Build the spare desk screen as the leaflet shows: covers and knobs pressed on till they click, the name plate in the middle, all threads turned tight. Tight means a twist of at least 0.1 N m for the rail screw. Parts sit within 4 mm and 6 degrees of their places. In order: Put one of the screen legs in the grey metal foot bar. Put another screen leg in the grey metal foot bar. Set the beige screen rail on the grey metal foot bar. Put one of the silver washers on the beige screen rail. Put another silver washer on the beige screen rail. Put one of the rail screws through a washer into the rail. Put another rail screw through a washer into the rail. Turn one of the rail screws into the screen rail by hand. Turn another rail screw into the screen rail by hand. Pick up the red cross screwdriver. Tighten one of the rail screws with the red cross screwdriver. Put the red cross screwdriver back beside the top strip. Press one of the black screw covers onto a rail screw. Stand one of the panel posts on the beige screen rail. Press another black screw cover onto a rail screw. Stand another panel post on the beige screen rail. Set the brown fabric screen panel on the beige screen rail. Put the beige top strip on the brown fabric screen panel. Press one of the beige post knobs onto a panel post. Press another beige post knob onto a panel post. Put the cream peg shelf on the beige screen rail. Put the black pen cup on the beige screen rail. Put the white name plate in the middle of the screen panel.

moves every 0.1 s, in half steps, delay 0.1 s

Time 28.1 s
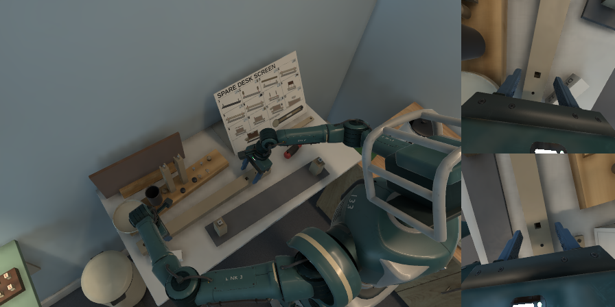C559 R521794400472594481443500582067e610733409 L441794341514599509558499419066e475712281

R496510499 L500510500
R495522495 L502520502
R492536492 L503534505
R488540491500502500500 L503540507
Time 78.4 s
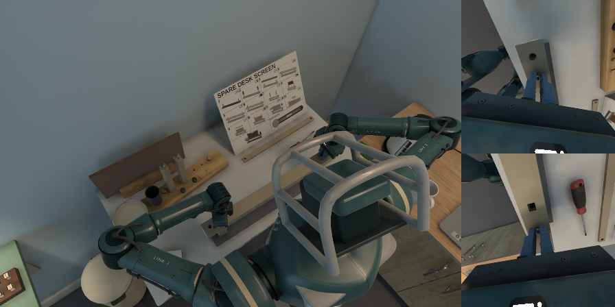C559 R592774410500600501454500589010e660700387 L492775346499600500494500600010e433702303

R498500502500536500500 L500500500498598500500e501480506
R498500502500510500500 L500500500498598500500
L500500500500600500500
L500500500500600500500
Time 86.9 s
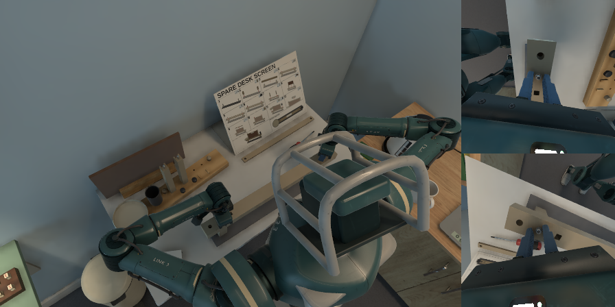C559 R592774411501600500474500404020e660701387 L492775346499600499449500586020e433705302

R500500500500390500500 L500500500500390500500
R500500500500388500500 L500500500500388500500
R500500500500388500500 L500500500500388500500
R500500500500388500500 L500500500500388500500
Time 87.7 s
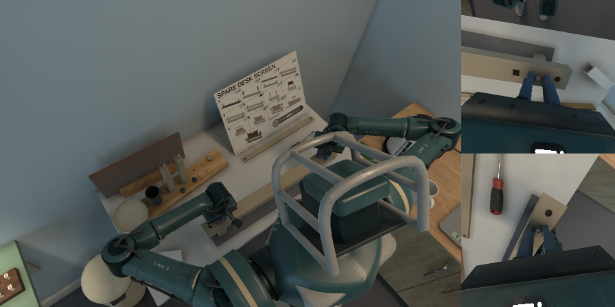C559 R592774411500600501598500483020e660701387 L492775346499600500419499441020e433712300

R500500500500404500500 L500500500500402500500
R500500500500480500500 L502500500500482500500e498498500
R502500500500562500500 L502500500500564500500
R502500500500604500500 L502500500500606500500
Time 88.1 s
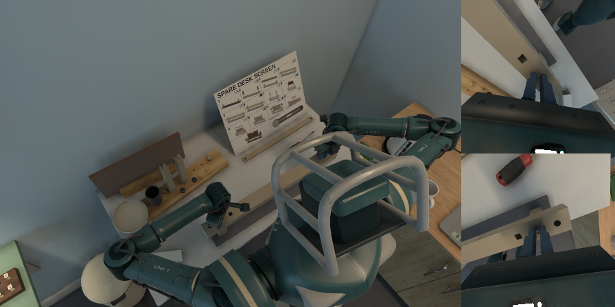C559 R592774410500600501593500537010e660701387 L492775346499600500463499407010e434715299

R500500500500612500500 L502500500500612500500
R500500500500612500500 L502500500500612500500e497480505
R500500500500610500500 L502500500500610498500
R500500500500610500500 L502500500500610498500
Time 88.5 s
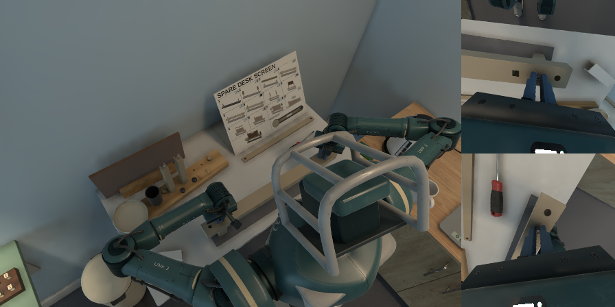C559 R592774410501600501586500450010e660701387 L492775346499600500404499473010e433710301

R500500500500612502500 L502500500500612500500e497478505
R500500500500612502500 L502500500500612500500
R500500500500612500500 L500500500500612500500
R500500502500610500500 L500500500500610500500
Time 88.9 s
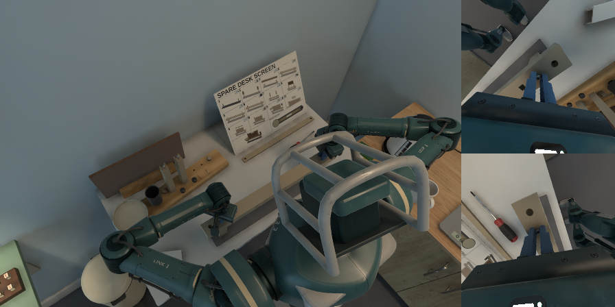C559 R592774410500600500520500402010e660701387 L492775346499600500415499553010e433706302

R498500502500610500500 L500500500500610500500
R500500502500612500500 L500500500498612500500e502482509
R500500502500612502500 L500500500498612500500
R500500502500612500500 L500500500500612500500
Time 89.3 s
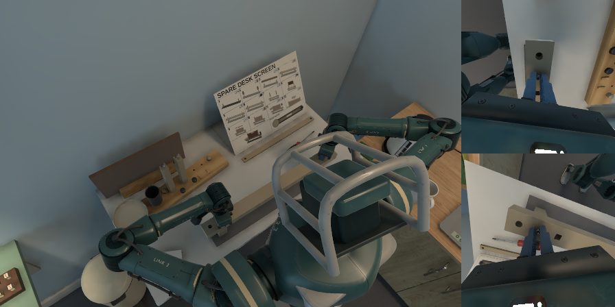C559 R592775410501600500442500419010e660701387 L492775346499600500482500598010e433702303

R500500502500612500500 L500500500500612500500e501478506
R499500504500612500500 L500500500500612500500
R499500504502612500500 L500500500500610500500
R499500504502612500500 L500500500500610500500
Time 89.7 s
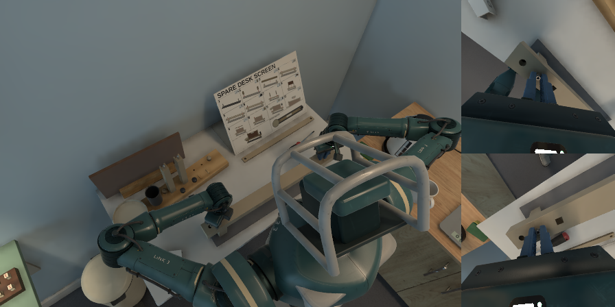C559 R592775410500600500401500488010e660701387 L492775346499600500560500580010e433699304

R501498504500612500500 L500500500500612500500
R501498504500610500500 L500500500500612500500
R501498504500612498500 L500500500500612500500e506478510
R502498502500612498500 L500500500500610500500
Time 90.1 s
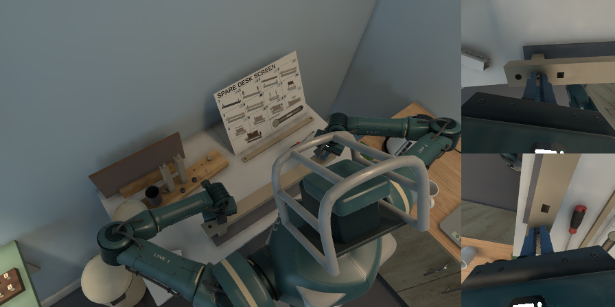C559 R591775410500600500424500565010e660701387 L492775346500600500600500509010e434695305

R502498502500604500500 L502500500500604500500
R502498502500566500500 L502500500500566500500
L502500500500524500500
hold
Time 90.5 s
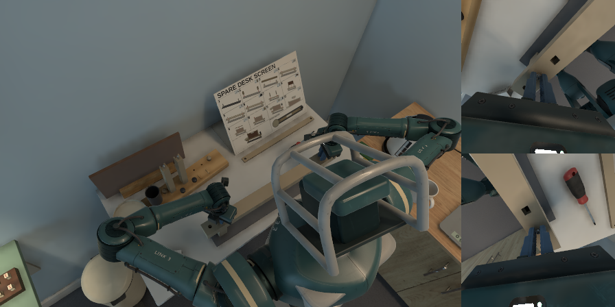C559 R591775410500600500473500596010e660701387 L492775346500600500588500452010e434694306

R502498502500500498500
hold
hold
R502498502502454500510 L502500500500454500510
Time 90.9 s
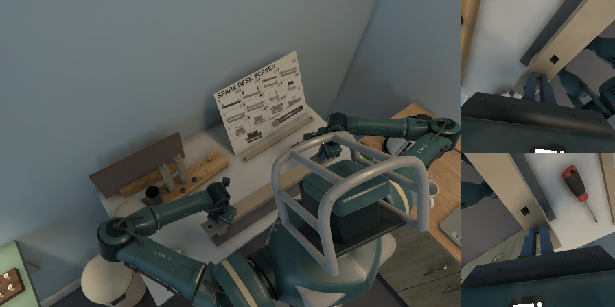C559 R591775410500600500475500597010e660702387 L492775346500600500587500451010e434693306

R503498503502406500500 L502500500500406500500
R502500498500388500500 L502500500500388500500
R500502498500388500500 L498500502500388500500e499512496
R498500500500390500500 L498500502500388500500
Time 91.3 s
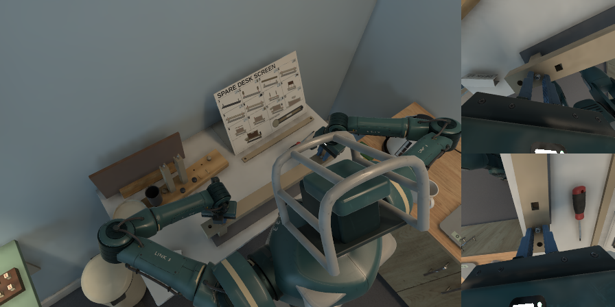C559 R592774410500600500422500562020e661701386 L492775346499600500599501513020e434697305

R500500500500390500500 L500500500500388500500
R500500500500388500500 L500500500500388500500
R500500500500388500500 L500500500500390500500
R500500500502388500500 L500500500500388500500e499512496
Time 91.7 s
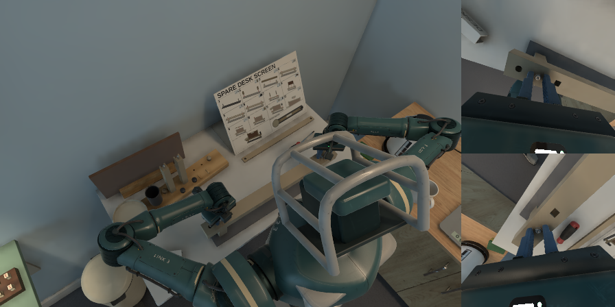C559 R592774410500600500401500484020e660701387 L492775346499600500557501582020e433700304

R500500500502390500500 L500500500500388500500
R500500500500388500500 L500500500500388500500
R500500500500388500500 L500500500500390500500
R500500500500390500500 L500500500500390500500e499510496
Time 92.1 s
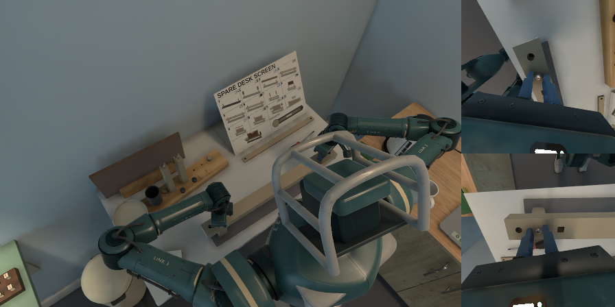C559 R592774410500600500446500416020e660701387 L492775346499600500477500597020e433704303

R500500500500390500500 L500500500500390500500
R500500500500388500500 L500500500500388500500
R500500500500388500500 L500500500500388500500
R500500500500388500500 L500500500500388500500
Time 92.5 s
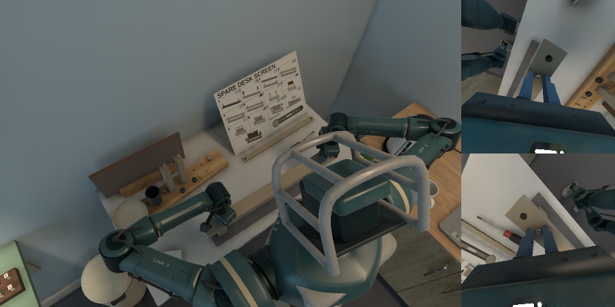C559 R592774411500600500515500401020e660701387 L492775346500600500418500558020e433706302

R500500500500390500500 L500500500500388502500
R500500500502388500500 L500500500500388502500e500514498
R500500500500390500500 L500500500500390500500
R500500500500390500500 L500500500500390500500
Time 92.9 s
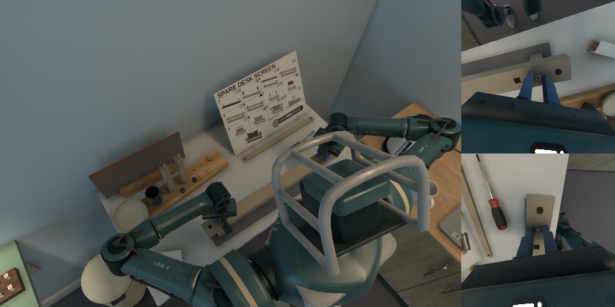C559 R592774410500600501583500444020e660701387 L492775346499600500402499478020e433710301

R500500500500390500480 L500500500500390500480
R500500500500388500500 L500500500500390500500e503514497
R500500500500402500500 L500500500500402500500
R502500500500480500500 L502500500500480500500
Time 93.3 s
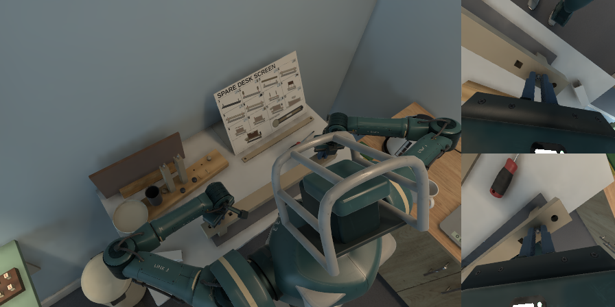C559 R592774410500600500595500532010e660701387 L492775346499600500458499409010e434714299

R502500500500564500500 L502500500500564500500
R502500500500604500500 L502500500500604500500
R500500500500610500500 L502500500500610500500e497480505
R500500500500610500500 L502500500500610500500
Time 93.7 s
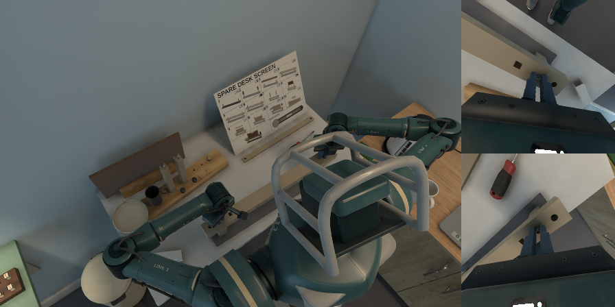C559 R592774410500600500599500489010e660701386 L492775346499600500423499436010e433712300

R500500500500612500500 L502500500500612500500
R500500500500612500500 L502500500500612500500e498478508
R500500500500610500500 L502500500500612500500
R500500500500610500500 L502500500500610500500
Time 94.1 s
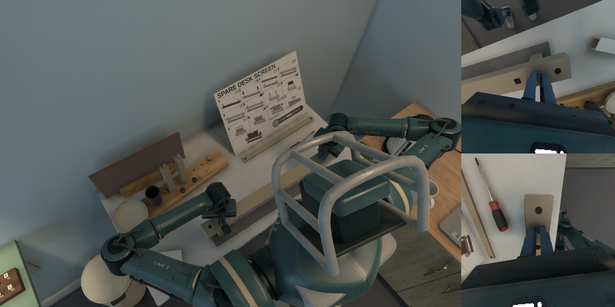C559 R592774410500600501558500419010e660701386 L492775346499600500401499514010e433707302

R500500500500612500500 L500500500500610500500
R500500502500612502500 L500500500500612500500
R500500502500612502500 L500500500500612500500e501480506
R500500502500612500500 L500500500500612500500
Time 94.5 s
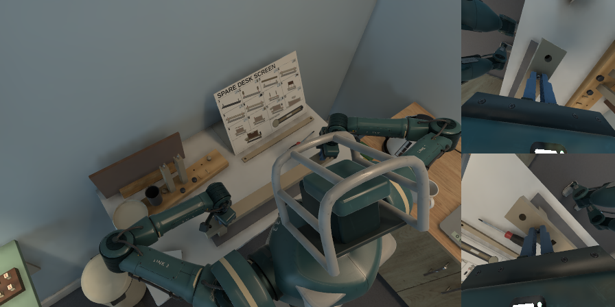C559 R592775410500600501490501401010e661701386 L492775346499600500435499576010e433705302

R500500502500612500500 L500500500500612500500
R500500502500612500500 L500500500500612500500
R500500502500612500500 L500500500500612500500e504480509
R500498502500612500500 L500500500500612500500
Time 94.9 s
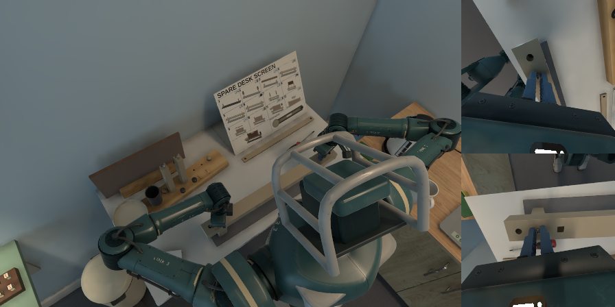C559 R592775410500600500414501449010e660702386 L492775346499600500523500597010e433700304

R500498502500612500500 L500500500500612500500
R500498502500610500500 L500500500500610500500
R502498502500612500500 L500500500500612502500
R502498502500612500500 L500500500500612502500e504482511
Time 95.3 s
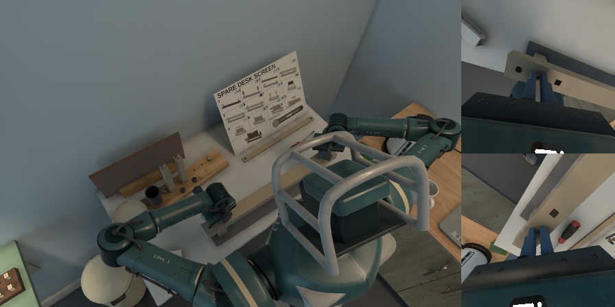C559 R592775410500600500404500529010e660702386 L492775346500600500587500549010e433698305

R502498502500610500500 L500500500500610500500
R502498502500612500500 L500500500500612500500
R502498502500604498500 L502500500500604500500
R502498502500564498500 L502500500500564500500
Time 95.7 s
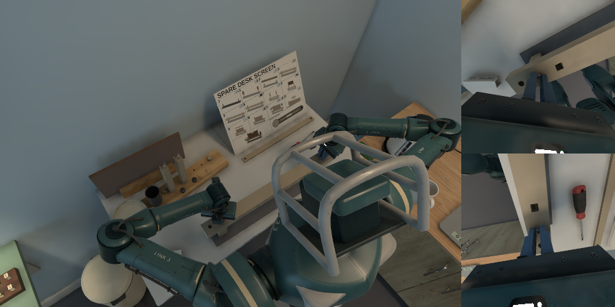C559 R591775410500600500457500590010e660702386 L492775346500600500595500469010e434695306

R502498502500524500500 L502500500500524500500
Le503492505
hold
hold
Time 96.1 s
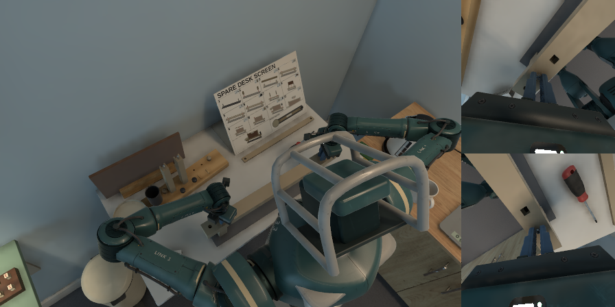C559 R591775410500600500475500597010e660702386 L492775346499600500587500451010e434693306

L500500500500500500500
hold
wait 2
R502498502502454498510 L502500500500452500510
R502498502502408498500 L502500500500406500500
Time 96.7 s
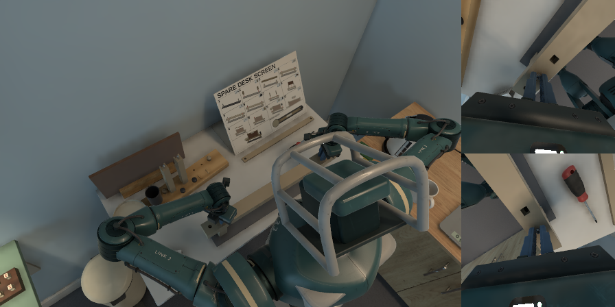C559 R592775410500600500472500596011e660702386 L492775346499600500589501454010e434693306

R500500498500388500500 L500500500500390500500
R500500498500388500500 L498500500500388500500
R500500500500388500500 L500500500500388500500e498508498
R500500500500388500500 L500500500500388500500
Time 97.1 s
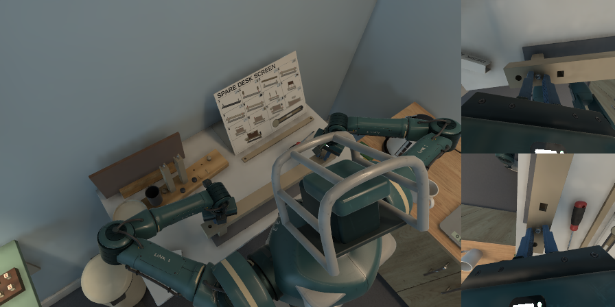C559 R592774410500600501407500536020e661702386 L492775346499600500590501543020e433697305

R502502500500388500500 L502500502500388500500
R500500500500388500500 L500500500500388500500
R500500500500388500500 L500500500500388500500
R500500500502388500500 L500500500500388500500
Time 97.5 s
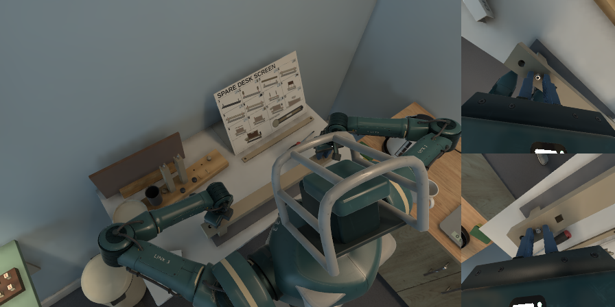C559 R592774410500600500411500455020e660702386 L492775346499600499529501596020e433701304

R500500500502388500500 L500500500500390500500e499510496
R500500500500388500500 L500500500500388500500
R500500500500388500500 L500500500502388500500
R500500500500388500500 L500500500500388500500
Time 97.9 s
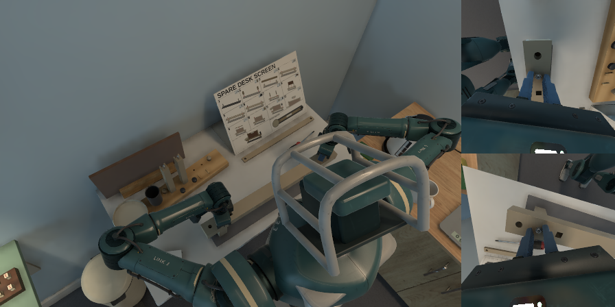C559 R592774411500600500474500404020e661701386 L492775346499600500449500586020e433704303

R500500500500390500500 L500500500500390500500
R500500500500388500500 L500500500500388500500e501514496
R500500500500388500500 L500500500500390500500
R500500500502388500500 L500500500500388500500
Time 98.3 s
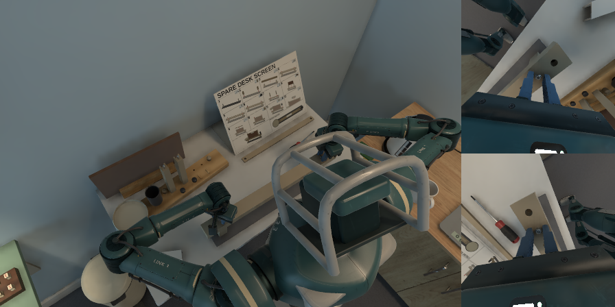C559 R592774411500600500554500416020e660701386 L492775346499600500402500520020e433707301

R500500500502390500500 L500500500500388500500
R500500500500390500500 L500500500500390500500e501514496
R500500500500388500500 L500500500500388500500
R500500500500390500480 L500500500500390500480
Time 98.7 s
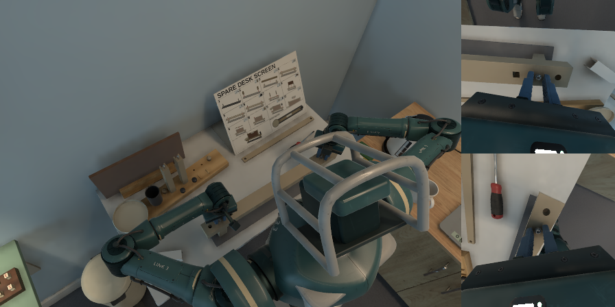C559 R592774411500600500599500483020e661701386 L492775346500600500419500441020e433711300

R500500500500390498500 L500500500500390500500
R500500500500402498500 L500500500500402500500e502510498
R502500500500482500500 L500500500500482500500
R502500500500564500500 L500500500500564500500
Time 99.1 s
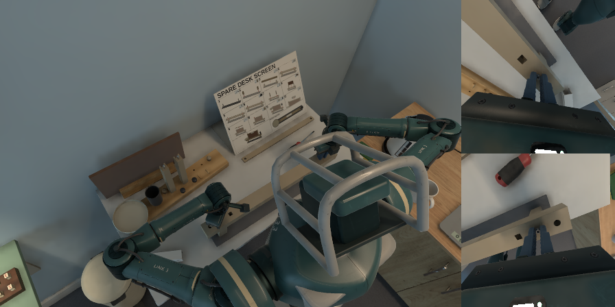C559 R592774410500600500593500536010e660702386 L492775346499600500462500408009e433713299

R502500500500604500500 L500500500500604500500
R500500500500612500500 L500500500500612500500
R500500500500612500500 L502500500500610500500
R500500500500612500500 L502500500500610500500e500478510
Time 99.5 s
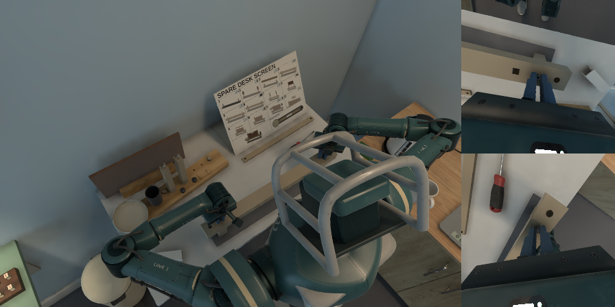C559 R592774410500600501591500459010e660702386 L492775346499600500407499463009e433711300

R500500500500612500500 L502500500500612500500
R500500500500610500500 L502500500500612500500
R500500500500610500500 L502500500500610500500
R500500500500612502500 L502500500500612500500e499480506
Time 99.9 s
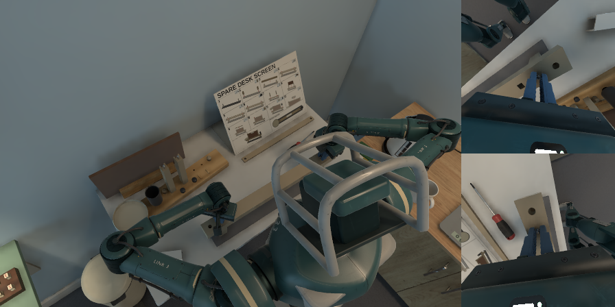C559 R592774410501600501531500405010e660702386 L492775346499600500410499543009e433707302

R500500502500612502500 L502500500500612500500
R500500502500612500500 L502500500500612500500
R500500502500612500500 L502500500500612498500
R500500502500610500500 L502500500500612498500e501482504
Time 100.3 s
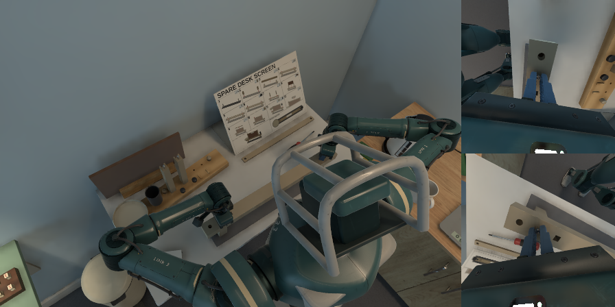C559 R592775410500600500451500413010e661702386 L492775346499600500471500596009e433703303

R500500502500612500500 L502500500500612500500
R500500502500612500500 L502500500500612500500
R500498502500612500500 L502500500498612500500
R500498502500612500500 L502500500498610500500e502480509
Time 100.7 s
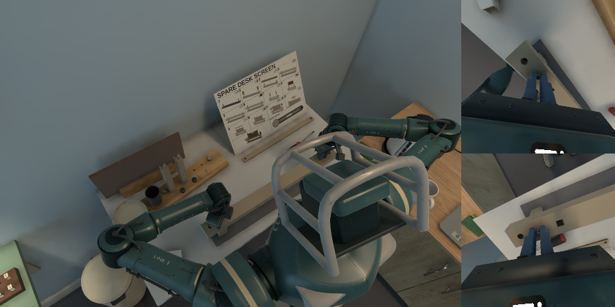C559 R592775410500600500403500478010e660702386 L492775346499600500552501586009e433700304

R500498502502612500500 L502500500500612500500
R502498502502610500500 L502500500500612500500
R502498502500612500500 L502500500500612500500
R502498502500612500500 L502500500500610500500
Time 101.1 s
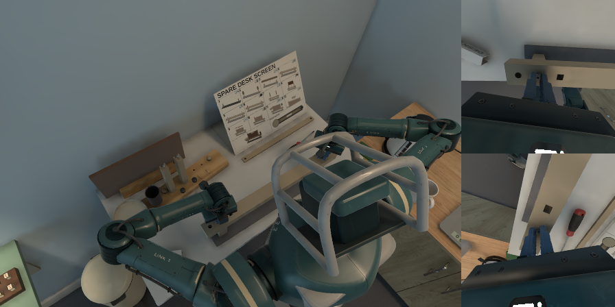C559 R592775410500600500418500557010e661702386 L492775346499600500598501520009e434696305

R502498502500612500500 L500500500500612500500e505480507
R502498502500602500500 L500500500500604500500
R502498502500566500500 L500500500500564500500
L500500500500524500500
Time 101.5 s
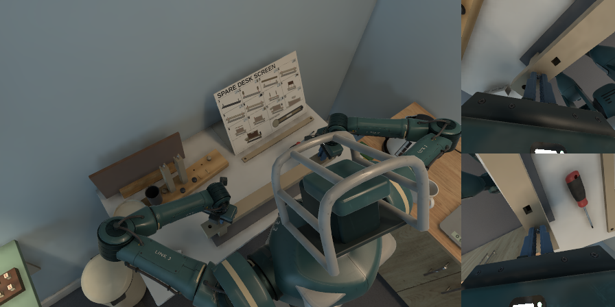C559 R591775410500600500473500596010e661702386 L492775346499600500588501453009e434693306

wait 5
L500500498
hold
hold
R502498502500454498510 L500500498498454500510
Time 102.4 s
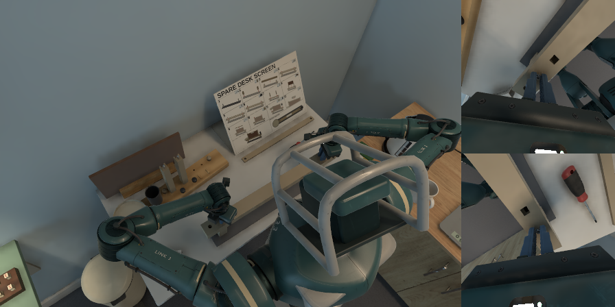C559 R591775410500600500475500597010e661702386 L492775346499600500587501451009e434693306

R502498502500408498500 L500500498498408500500
R502498502500388500500 L500500500500390500500
R500500498500388500500 L500500502502390500500
R500502498502388500500 L502500500500388500500e498510498
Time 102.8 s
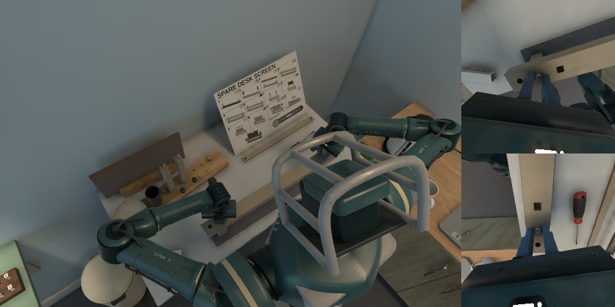C559 R592774411500600500416500554020e661702386 L492775346499600500597501524019e433697305

R500500500500390500500 L500500500500388500500
R500500500500390500500 L500500500500390500500
R500500500500388500500 L500500500500390500500
R500500500500388500500 L500500500500388500500
